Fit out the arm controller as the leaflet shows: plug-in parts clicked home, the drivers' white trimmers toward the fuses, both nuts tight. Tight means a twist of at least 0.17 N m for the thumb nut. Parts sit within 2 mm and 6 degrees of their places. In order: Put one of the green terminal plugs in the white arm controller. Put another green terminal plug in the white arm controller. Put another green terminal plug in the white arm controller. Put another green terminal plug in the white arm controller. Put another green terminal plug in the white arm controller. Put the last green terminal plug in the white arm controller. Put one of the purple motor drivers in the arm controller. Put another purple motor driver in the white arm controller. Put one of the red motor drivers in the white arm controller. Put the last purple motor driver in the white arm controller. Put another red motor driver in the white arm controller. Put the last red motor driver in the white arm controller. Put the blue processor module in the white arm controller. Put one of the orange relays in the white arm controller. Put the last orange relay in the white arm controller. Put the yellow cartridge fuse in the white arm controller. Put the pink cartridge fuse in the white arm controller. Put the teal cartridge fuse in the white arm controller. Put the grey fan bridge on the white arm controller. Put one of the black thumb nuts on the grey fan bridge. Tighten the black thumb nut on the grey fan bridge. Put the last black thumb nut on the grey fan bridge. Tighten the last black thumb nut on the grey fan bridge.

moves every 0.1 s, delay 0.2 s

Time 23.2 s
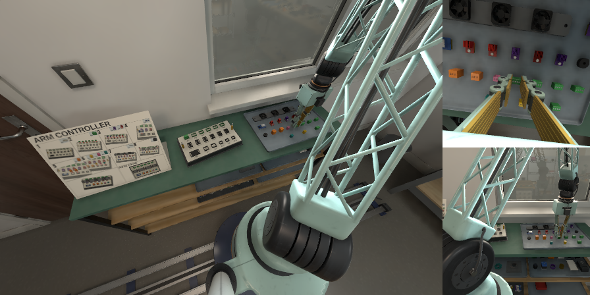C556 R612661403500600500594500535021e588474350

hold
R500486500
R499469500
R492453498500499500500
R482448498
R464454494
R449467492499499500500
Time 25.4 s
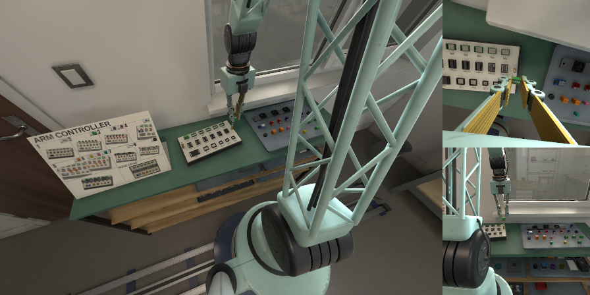C556 R510632387503600501591497542021e525451321

R435503490499498503500
R435507489
R437513489499499504500
R448524491
R464531494499499503500
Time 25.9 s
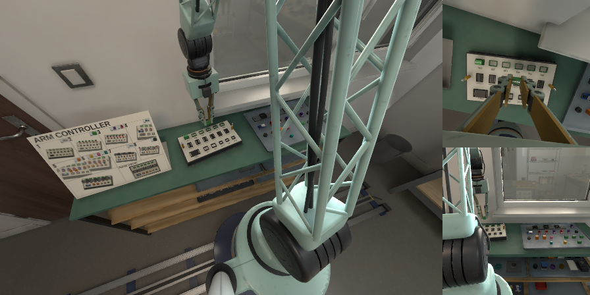C556 R475634381503600501590497544021e505455321

R482530497
R494524498
R500515499
R500508500
R500503500
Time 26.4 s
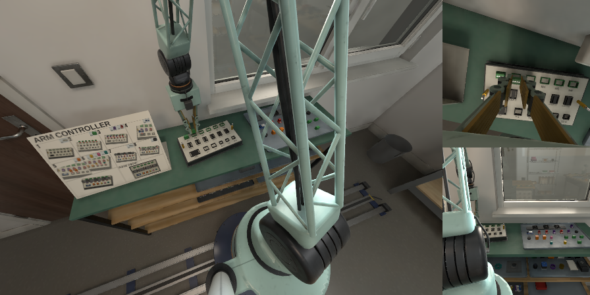C556 R461648379501600500589499545021e495463329

hold
hold
hold
R500501500499500501500
R500502500498500501500
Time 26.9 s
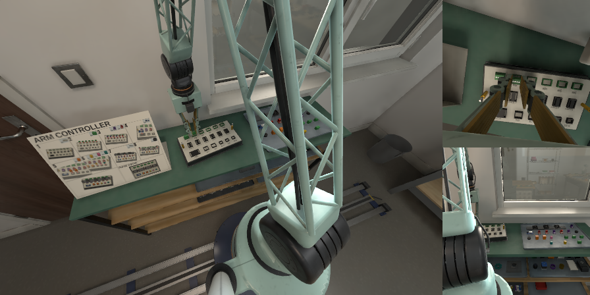C556 R462649379500600500589500545021e495463330

R500503501
R499503501
R500505500
R500506500
R500505500
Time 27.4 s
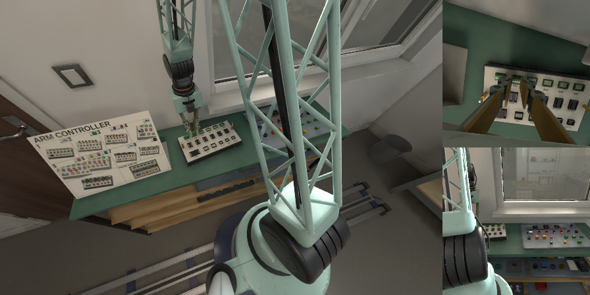C556 R461651379500600498589501545021e495464332

hold
R501500499
hold
hold
R500503500
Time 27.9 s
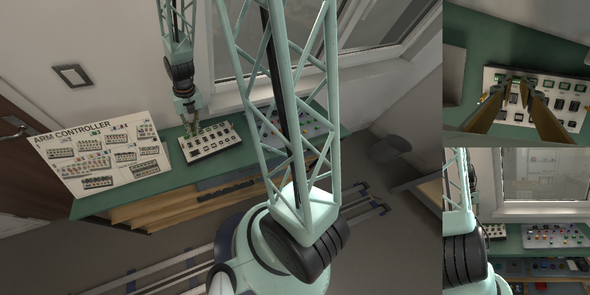C556 R461652379499600498589501545021e495465332

R500505500
R500507500
R500509500
R500509499
hold
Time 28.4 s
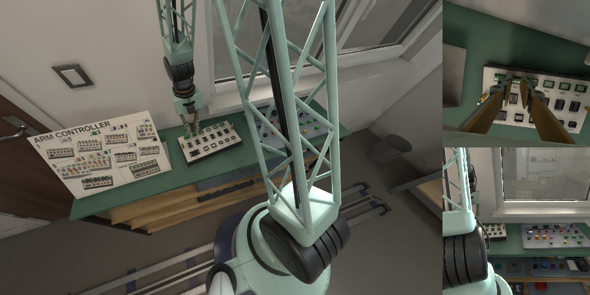C556 R461652380499600499589501545021e494465333

hold
R501504500
R501499500
R501498500
hold
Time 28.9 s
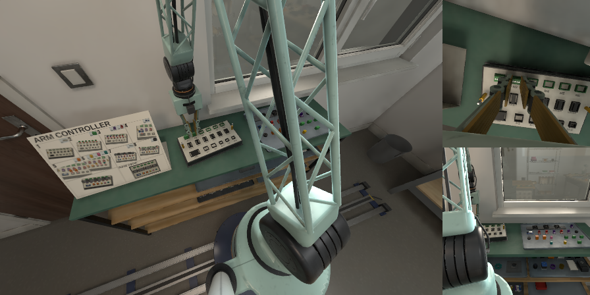C556 R461652379499600499589501545021e494465332

hold
R500500500500500500500
hold
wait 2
R500500500500500500510
R500500500500500500508
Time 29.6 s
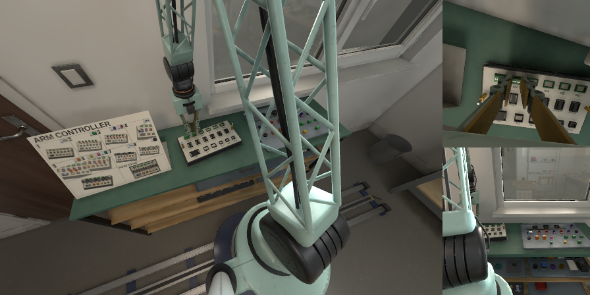C556 R461652379499600499589501545021e494465332

hold
hold
hold
hold
R501486500
R504471501500500500505
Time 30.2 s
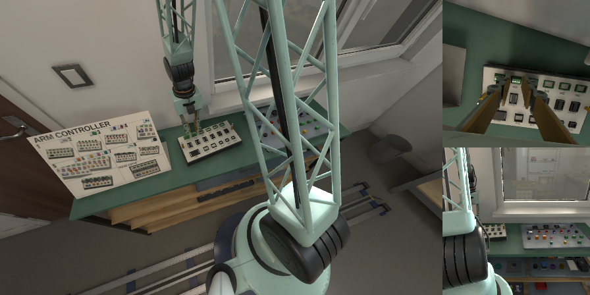C556 R461652379499600499589501545029e494465332

R518460502
R534462506499501499500
R550471509
R558484511500501499500
R562495511500502499500
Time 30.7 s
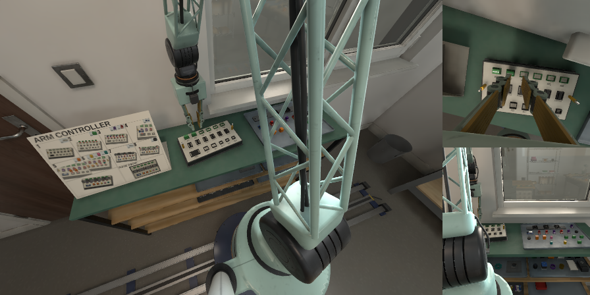C556 R472635381499600499590501545029e509455322

R564498509
R564500511500501498500
R564500510500501497500
R563500511500502497500
R563501511
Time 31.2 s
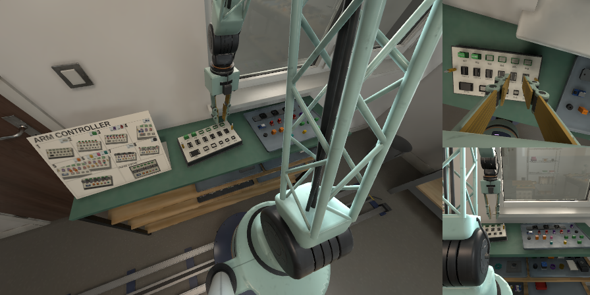C556 R505633387497600499590503543034e528452323

R564501510
R564501509500501496500
R564501510501502496500
R564501511
R565501511500502497500
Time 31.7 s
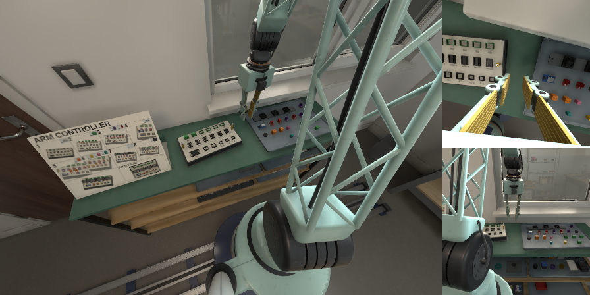C556 R539633393497600499591503541034e546452326

R564501511
R564501511500501496500
R564501510500501496500
R564501511501502496500
R564502510
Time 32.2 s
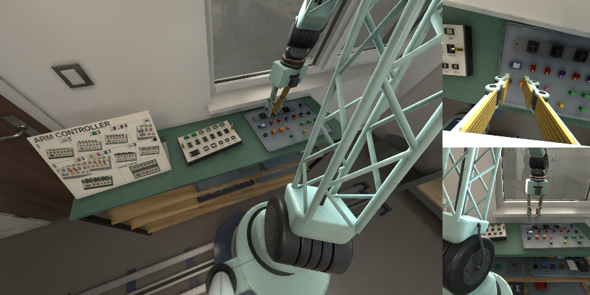C556 R574632399497600499592503539034e563455330

R564503510500501497500
R565505511500501497500
R563511510
R558519510501502497500
R545530508
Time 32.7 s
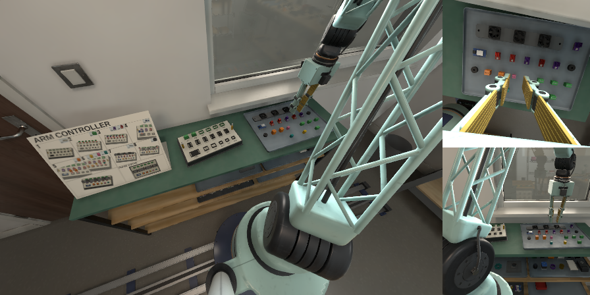C556 R608634405497600499593503536034e582462335

R529536504
R513533502
R504525500
R500515500501500497500
R500509500
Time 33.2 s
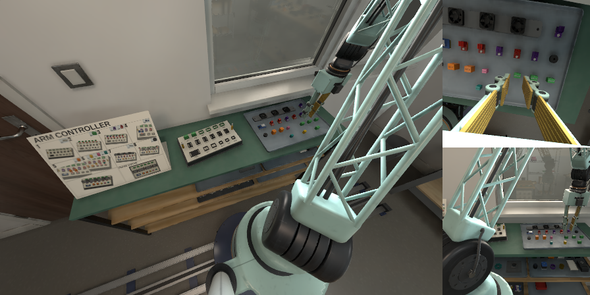C556 R625649408498600499594502535034e593472345

hold
hold
hold
R500509501
R500517501
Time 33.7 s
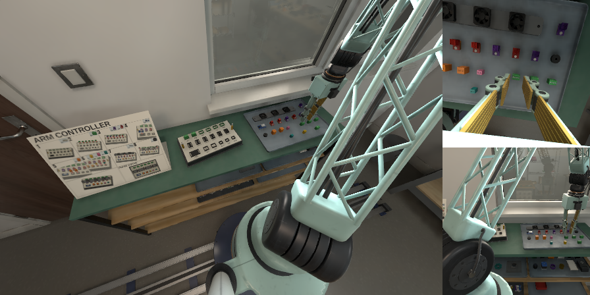C556 R625652408500600500594500535034e593472346

R500519501
R500514500
R500509500
R500506500500500500477
hold
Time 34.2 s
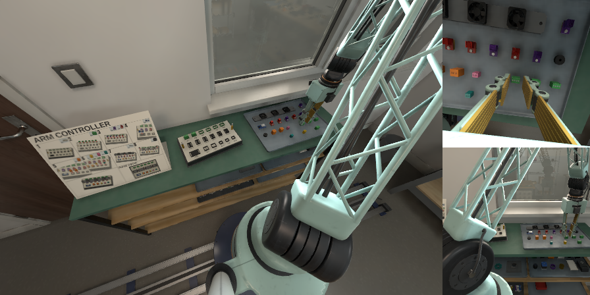C556 R625660408500600500594500535034e595477351

R500501500
hold
hold
hold
hold
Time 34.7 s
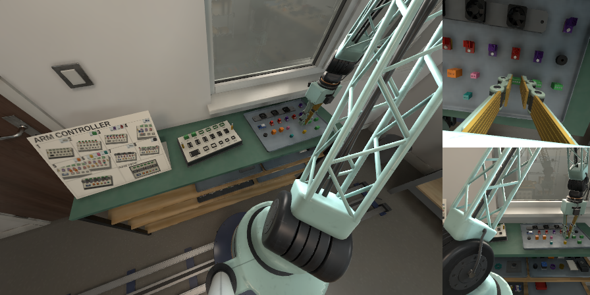C556 R625661408500600500594500535021e596477351

hold
R500485500
R498469500
R491453498
R481448497
R463453494499499500500
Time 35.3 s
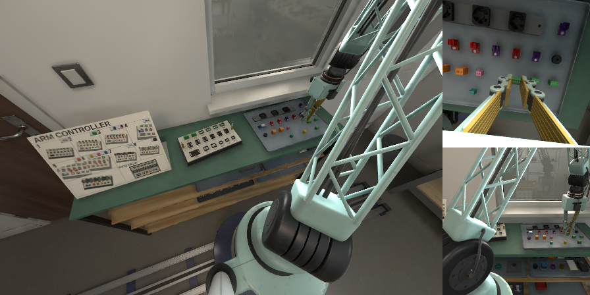C556 R624649408500600501594499535021e591470344

R447467493
R438483491498498501500
R435491489
R433497490
R433500489499499503500
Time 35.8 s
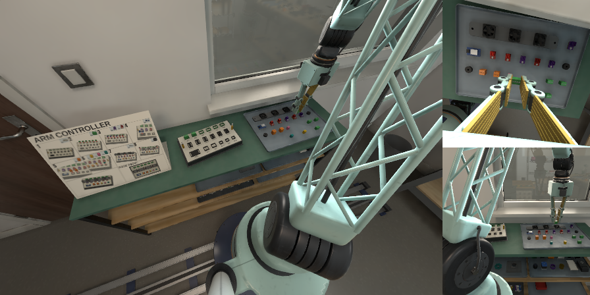C556 R596633404502600500593498537021e571457332

R432501490500498503500
R433501490499498503500
R433500489499498503500
R433500489
R433501489499499503500
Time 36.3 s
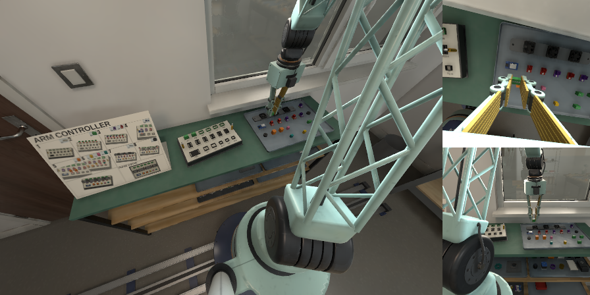C556 R560633398503600500592497539021e552453328

R433501489499498503500
R433501489
R433500489499499504500
R433501489499498504500
R433501489
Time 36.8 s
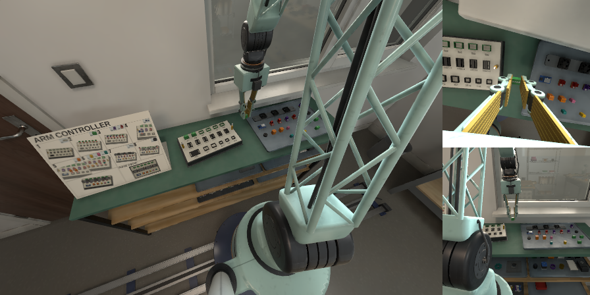C556 R524633393503600501591497541021e533452325

R432501489
R433502489499499503500
R434506489499498504500
R436512490499498504500
R447523492
